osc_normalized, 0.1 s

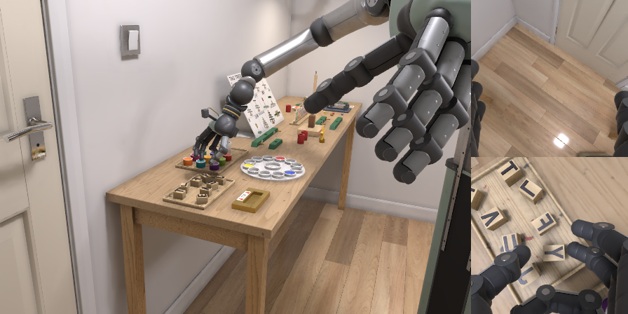R 506 -451 86, 50 25 -83, 43 -90 -1, 35, tips 0 -28 145, 23 29 146, 0 25 147, -23 -22 97. L 513 442 428, 72 -3 -70, -4 -100 -1, 126, tips 0 76 145, 23 -74 147, 0 -74 147, -23 -74 147. Base. Camera 677 751 504, -20 -93 -32, -98 20 3

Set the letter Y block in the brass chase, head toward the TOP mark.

[0.001, -0.002, -0.005, -0.003, 0.006, -0.005, 0.45, 0.000, 0.000, 0.000, 0.000, 0.000, 0.000, 0.000, 0.000, 0.000, 0.000, 0.000, 0.000, 0.000, 0.000, 0.000, 0.000, 0.000, 0.000, -1.00, 0.000, 0.000, 0.000, 0.000, 0.000, 0.000, 0.000, 0.000, 0.000, 0.000, 0.000, 0.000, 0.000, 0.000, 0.000]
